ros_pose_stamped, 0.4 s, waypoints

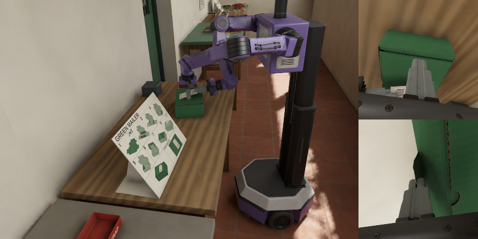R 501 -41 115, 98 -1 -21, -21 0 -98, 0. L 548 101 150, 2 -25 -97, 100 0 2, 0. Base. Camera 515 1518 781, 6 -88 -48, -100 -2 -8
right_pose: {position: {x: 0.5013, y: -0.0414, z: 0.1153}, orientation: {x: -0.548, y: 0.552, z: -0.447, w: 0.443}}
right_gripper: {position: 0.0004}
left_pose: {position: {x: 0.5476, y: 0.1008, z: 0.1495}, orientation: {x: 0.704, y: 0.699, z: -0.083, w: 0.098}}
left_gripper: {position: 0.0000}
base: {forward: 0.0000, left: 0.0000, turn_left: 0.000}

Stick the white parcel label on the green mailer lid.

right_pose: {position: {x: 0.4944, y: -0.0415, z: 0.1004}, orientation: {x: -0.548, y: 0.551, z: -0.446, w: 0.443}}
right_gripper: {position: 0.0003}
left_pose: {position: {x: 0.5470, y: 0.1012, z: 0.1494}, orientation: {x: 0.704, y: 0.699, z: -0.083, w: 0.099}}
base: {forward: -0.0002, left: 0.0000, turn_left: -0.001}
